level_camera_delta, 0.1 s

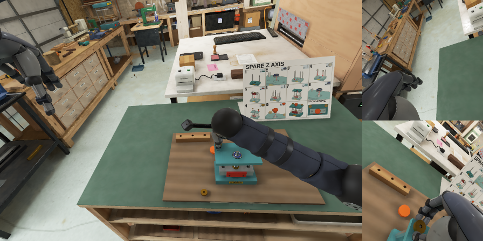R 73 476 412, 0 100 0, 15 0 99, 18, tips 15 30 125, 24 63 125, 6 63 126, -10 42 57, -22 42 51. L -289 149 299, 0 100 0, 44 0 -90, 96, tips 15 12 123, 21 -106 124, 4 -106 125, -13 -107 122, -28 -104 102. Base. Camera 646, -9 64 76, 99 13 0

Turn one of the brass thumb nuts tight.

R500500500500507500485t499507499i499497500m500495498r500500500l500500500 L502499501 B500500500
